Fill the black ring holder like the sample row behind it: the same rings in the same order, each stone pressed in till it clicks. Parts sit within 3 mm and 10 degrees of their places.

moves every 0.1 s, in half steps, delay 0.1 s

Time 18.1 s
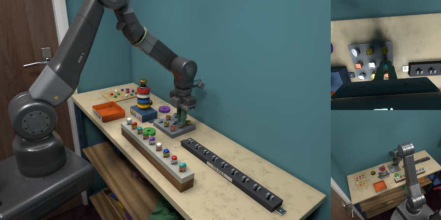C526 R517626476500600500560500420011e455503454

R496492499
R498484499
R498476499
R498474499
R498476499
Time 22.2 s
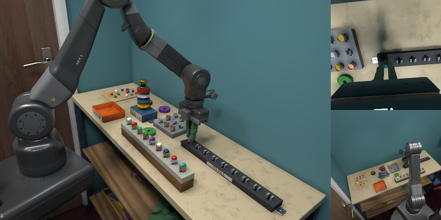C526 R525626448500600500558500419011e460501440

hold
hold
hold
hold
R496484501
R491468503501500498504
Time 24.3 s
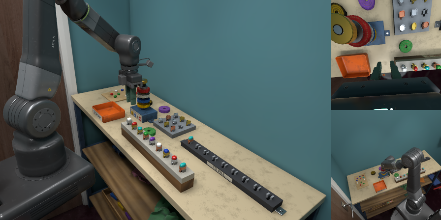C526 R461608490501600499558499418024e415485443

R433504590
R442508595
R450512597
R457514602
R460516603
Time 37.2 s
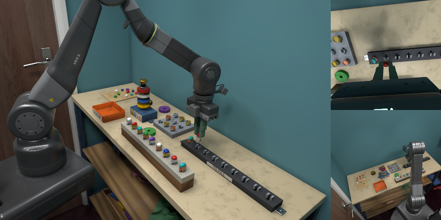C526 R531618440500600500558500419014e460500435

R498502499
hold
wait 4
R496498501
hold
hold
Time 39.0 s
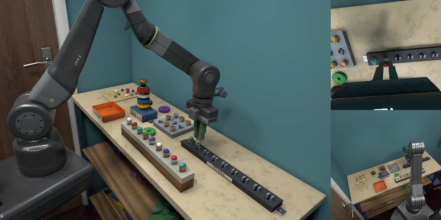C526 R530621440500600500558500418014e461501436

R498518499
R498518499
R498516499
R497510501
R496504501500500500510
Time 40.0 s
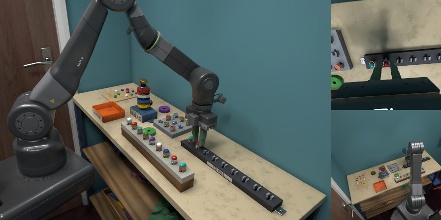C526 R530626440500600500558500418024e463503436

hold
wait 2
R497482501
R494464506
R482450530
R469444557
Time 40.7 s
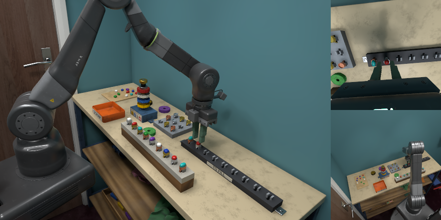C526 R529619442500600500558500418024e459500436

R456444578
R451448587500502500500
R449452593
R449456593502502501500
R448458595502504501500
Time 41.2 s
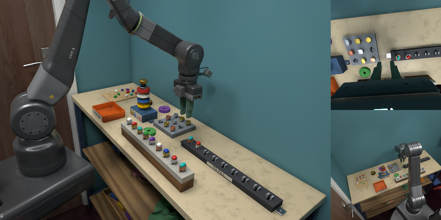C526 R516605468500600500556500417024e445493443

R448458595500506500500
R448460595500508500500
R448462595502508501500
R448466595502510501500
R446472596500512500500
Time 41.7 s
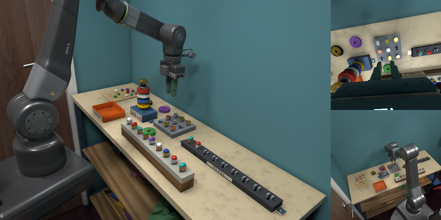C526 R503596491500600500551500414024e435491449

R445480598500512500500
R445488598502512501500
R447498598502514501500
R446508600502514501500
R447516598502514501500
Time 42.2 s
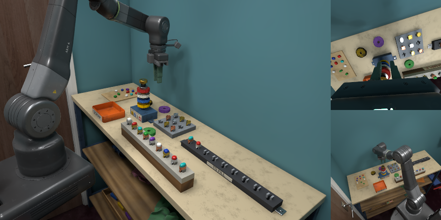C526 R489594518500600500539499408024e430494460

R448524597502514501500
R448532595500514500500
R449538593500514500500
R449540593502512501500
R451540591502512501500
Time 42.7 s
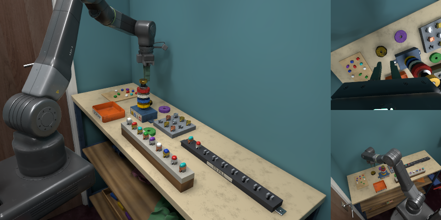C526 R475603544500600499527499404024e427502477

R451542591502510501500
R451544591502508501500
R450544589502508501500
R451546587502506501500
R458544579502504501500
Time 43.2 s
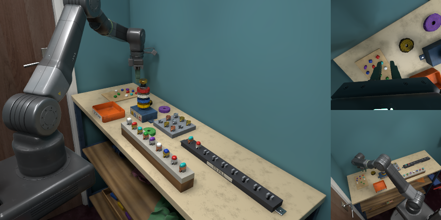C526 R462615569500600499520499402024e423517495

R464542566500504500500
R475532544
R486524525503502499500
R495512509
R499506502
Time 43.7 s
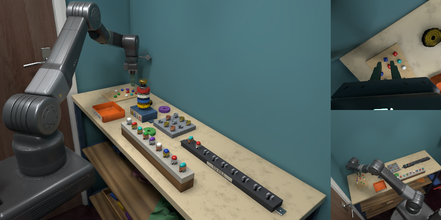C526 R456624580500600500517500401024e421526503

hold
R501500498
hold
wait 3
R504498495
hold
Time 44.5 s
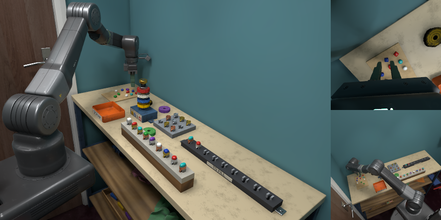C526 R457624580500600500517500401024e421527503

hold
hold
R501508496500498500500
R502520494
R502526494500498500500
R501524496
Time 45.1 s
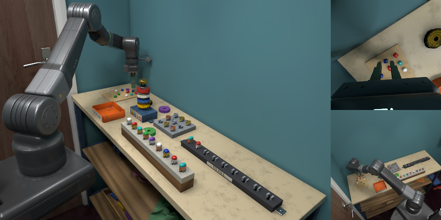C526 R457627580500600500518500402024e422528504

R501520498
R501516498
R501510498
hold
R499500497
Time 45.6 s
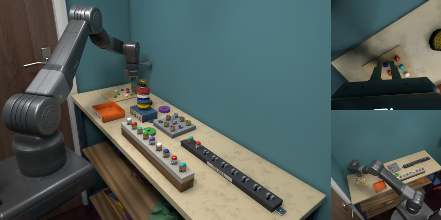C526 R457632580500600500519500402024e422530505

R499498497500500500476
hold
R501498496
hold
hold
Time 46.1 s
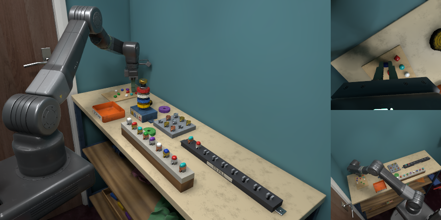C526 R457632579500600500519500402013e422530505

hold
R501484498
R501466496
R512446481
R524438464
R541448438
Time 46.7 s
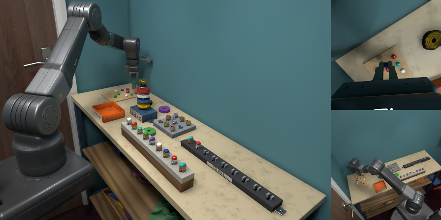C526 R460623576500600500519500402013e423524501

R553464420500498500500
R562478411500494500500
R563486409500492500500
R563492409498490499500
R563494409498488499500
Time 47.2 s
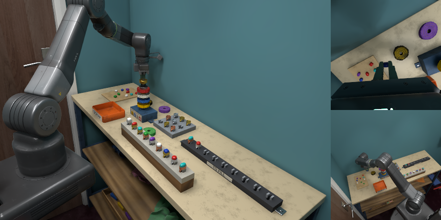C526 R475617554500600500524500403013e430512487

R563496409500486500500
R561496408500484500500
R561496408500482500500
R563494409498480499500
R563496409498480499500
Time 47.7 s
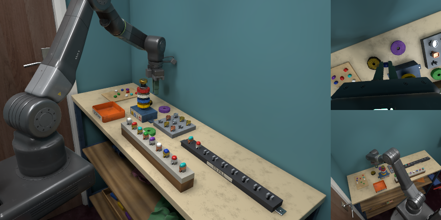C526 R492616529500600500539500408013e438505475

R561496410500480500500
R561498410500482500500
R563498409498482499500
R563502409498484499500
R560506412500486500500
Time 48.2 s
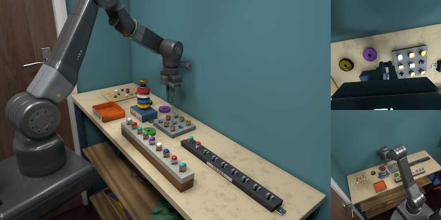C526 R510616505500600500554500416013e447503464

R552512422500490500500
R542518436499492497500
R526520458
R513518479500496500500
R504514493500498500500
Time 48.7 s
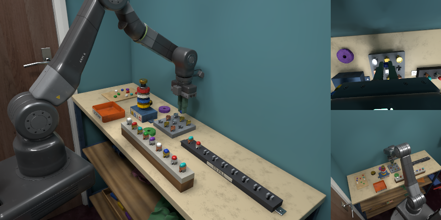C526 R519621491500600500560500420013e454505460

R501508496
hold
hold
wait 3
R496500501
R495500503
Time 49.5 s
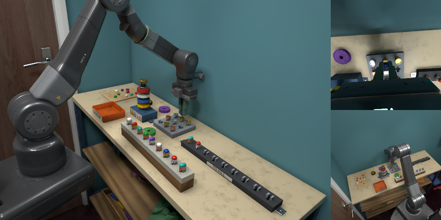C526 R520622491500600500560500420013e454505460

hold
R498498499
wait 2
R498508499
R498516499
R498514499
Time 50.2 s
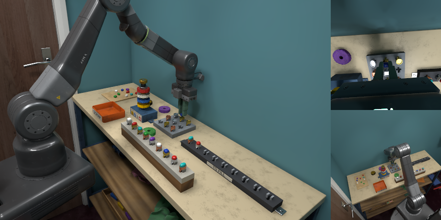C526 R520624491500600500560500420013e455506461

R498506499
R499502497
hold
R498500499
hold
R498500499
hold
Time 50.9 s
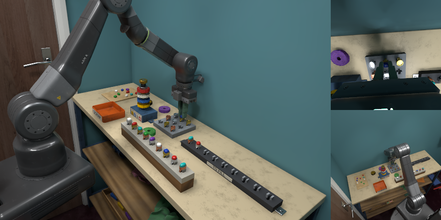C526 R520625491500600500560500420013e456506461

hold
R498506499
R498512499
R498516499
R498518499
R498518499
hold
R498512499
R498506499
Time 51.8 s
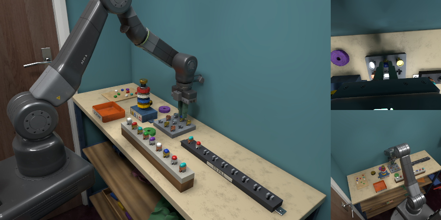C526 R520626491500600500560500420013e456507461

R498500499
R498492499
R498484499
R498476499
R498474499
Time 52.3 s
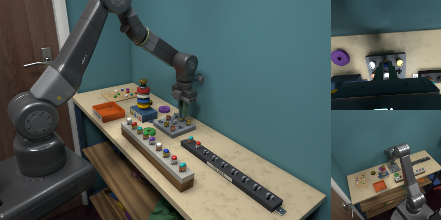C526 R520624491500600500560500420013e455506460

R498476499
R498486499
hold
hold
R499484497
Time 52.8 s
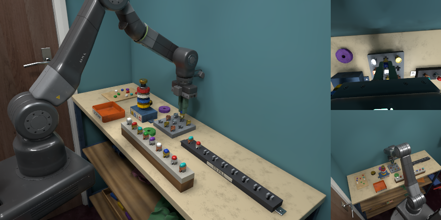C526 R520620491500600500560500420013e454504460

R500466494
R507454473
R513454445
R522466419
R527480404
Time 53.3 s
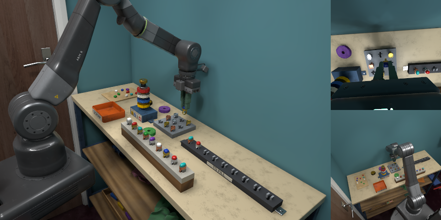C526 R523610481500600500560500420013e451500452

R528490395
R528496395
R528500395500502500500
R528504395
R528508395498502499500
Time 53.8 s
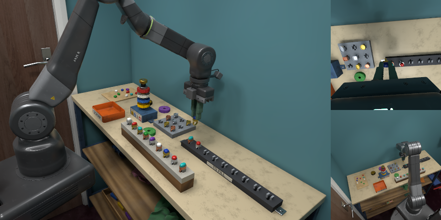C526 R531610453500600501559501419013e456498439

R528516400
R524524413498502499500
R518528430
R510526457
R502522480
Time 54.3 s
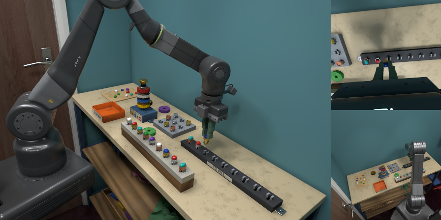C526 R537616432500600500558500419013e463502432

R500514494
R499506497
hold
hold
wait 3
R496504499
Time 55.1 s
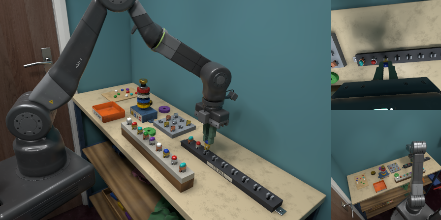C526 R537619431500600500558500419013e464502432

R496508501
R497508501
R498510499
R498514499
R496518499
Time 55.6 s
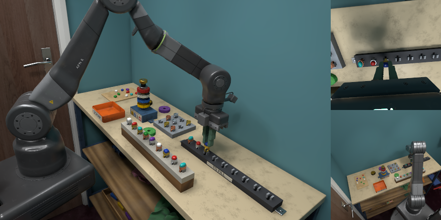C526 R537622431500600500558500419013e466504432

R496518501
R498516499
R498510499
R498504499500500500510
hold
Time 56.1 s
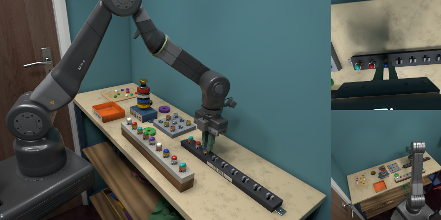C526 R537626431500600500558500419013e468505432

hold
hold
hold
hold
R497482501
R492468504
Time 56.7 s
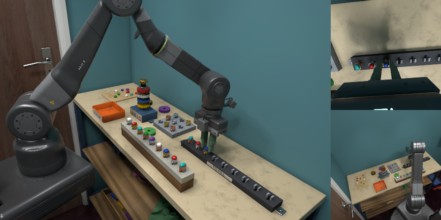C526 R537625431500600500558500419023e467505432

R471460518
R448460536
R428462552
R418470560
R412476564
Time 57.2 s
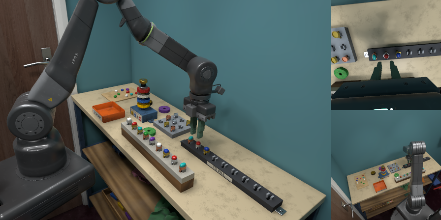C526 R521615443500600499558499419023e453496435

R412480564
R412482564
R412484564
R411484566
R411484566
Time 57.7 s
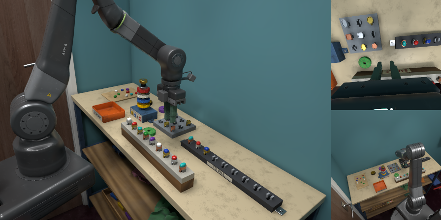C526 R500611459500600499558499419023e436488439

R412484564
R412484564502500501500
R411484566
R413484567
R416488570
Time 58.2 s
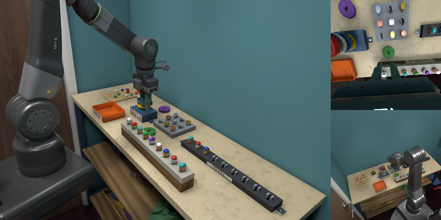C526 R477607477501600500558499419023e420484439

R421490575
R429496584
R438500589
R446504596
R453508598
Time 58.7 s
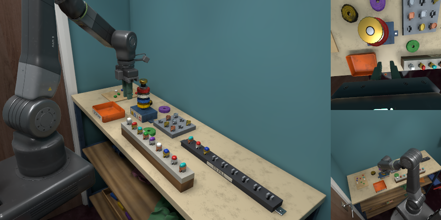C526 R458606499501600499558499419023e414485446

R464514604
R474518605
R483522606
R489524606
R493526605
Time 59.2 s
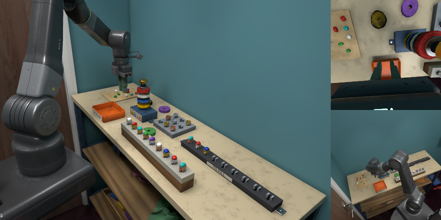C526 R451612530500600499558499419023e415493466

R496528604
R496530604
R495530599
R494530589
R496528572
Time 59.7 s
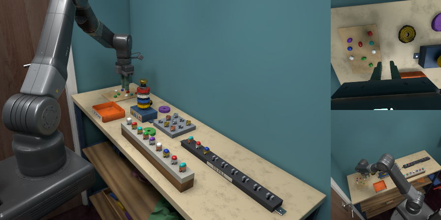C526 R450620557500600499558499419023e417507487

R499524548
R500518525
R501510511
R499504502
R500500500
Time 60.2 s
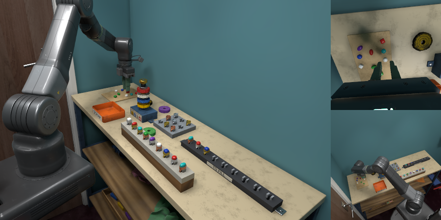C526 R450624562500600500558500419023e417513493

hold
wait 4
R502498494
hold
hold
hold
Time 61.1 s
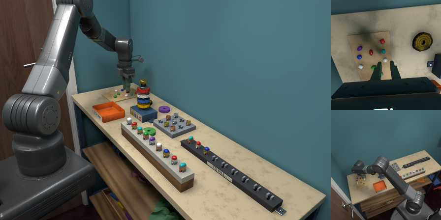C526 R450624562500600500558500419023e418513493

R499510497
R499520497
R499526497
R501526498
R501522498
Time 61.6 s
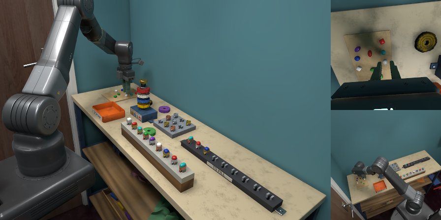C526 R450629562500600500558500419023e418515495

R501516498
R501510498
hold
R499500497
R499498497500500500477
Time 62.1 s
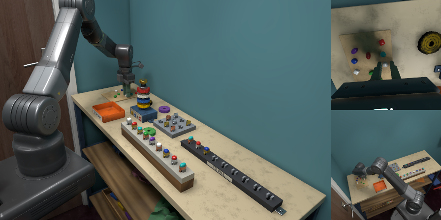C526 R450632562500600500558500419023e418517496

hold
hold
hold
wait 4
R501482498
R504462495
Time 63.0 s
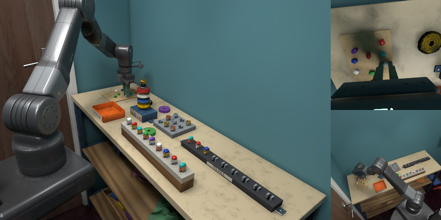C526 R450632562500600500558500419014e418516495

R520444483
R543438470
R570448453
R586466442
R594480436
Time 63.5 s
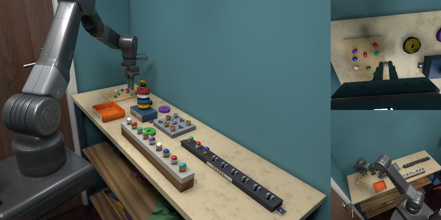C526 R461619555500600500558500419014e424509486

R595490434
R594494432
R590494428
R583494420
R576496413
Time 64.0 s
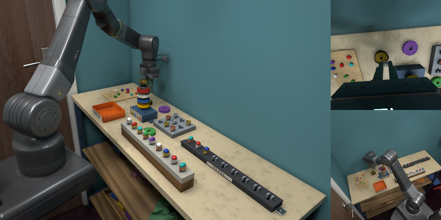C526 R486617537500600500558500419014e436506478

R566496406500498500500
R557496401
R547496395
R538496390
R526496387499498497500
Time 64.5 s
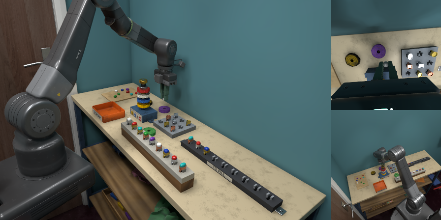C526 R502616511499600500559501419014e443501465

R520498387
R514500385
R514504387
R512512399
R511520413
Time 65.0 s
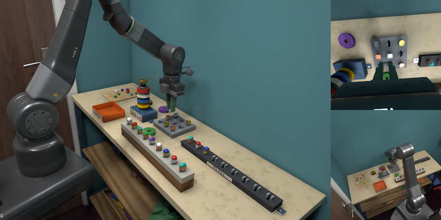C526 R507617481500600500560500420014e445496451

R506522441
R502520467
R500514487
R499508497
R498502499
